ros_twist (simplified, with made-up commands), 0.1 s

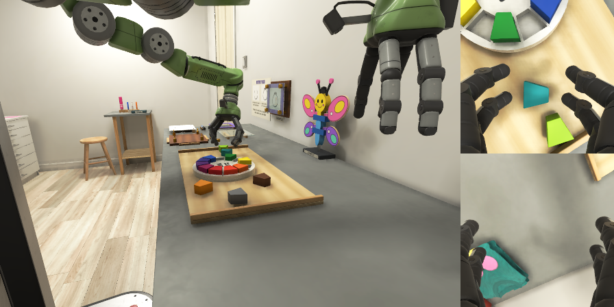R 524 -408 218, 0 0 -100, 66 75 0, 126, tips 18 -74 147, 18 74 147, -18 74 147, -18 -74 147. L 533 180 65, -30 -31 -90, -72 69 0, 62, tips 18 39 146, 18 -39 147, -18 -39 147, -18 39 147. Base. Camera 195 -614 258, 40 88 -27, 91 -42 -2

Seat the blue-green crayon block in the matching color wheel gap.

right_twist: {linear: {x: 0.000, y: 0.000, z: 0.000}, angular: {x: 0.00, y: 0.00, z: 0.00}}
right_gripper: {position: 0.126}
right_thumb: {thumb_x: 0.000, thumb_y: 0.000, thumb_z: 0.000}
right_index: {index_x: 0.000, index_y: 0.000, index_z: 0.000}
right_middle: {middle_x: 0.000, middle_y: 0.000, middle_z: 0.000}
right_ring: {ring_x: 0.000, ring_y: 0.000, ring_z: 0.000}
left_twist: {linear: {x: -0.010, y: -0.005, z: -0.075}, angular: {x: 0.00, y: 0.00, z: 0.00}}
left_gripper: {position: 0.059}
left_thumb: {thumb_x: 0.000, thumb_y: -0.032, thumb_z: 0.000}
left_index: {index_x: 0.000, index_y: 0.033, index_z: 0.000}
left_middle: {middle_x: 0.000, middle_y: 0.023, middle_z: 0.003}
left_ring: {ring_x: 0.000, ring_y: -0.025, ring_z: 0.005}
cmd_vel: {linear: {x: 0.000, y: 0.000}, angular: {z: 0.00}}
